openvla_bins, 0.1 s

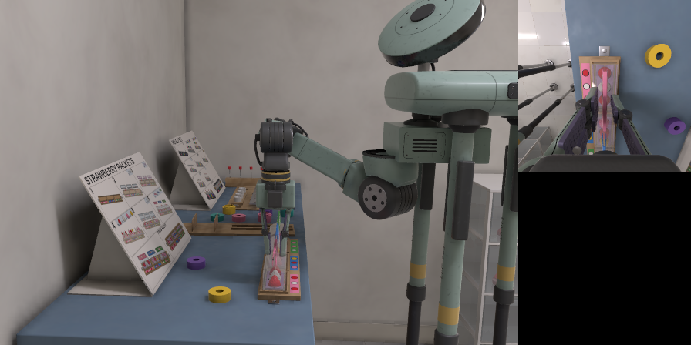R 36 166 1118, 0 99 16, -100 -1 6, 20. Base. Camera 447, 1 -99 -16

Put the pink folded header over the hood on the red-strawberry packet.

128 128 128 128 128 128 42 128 128 128
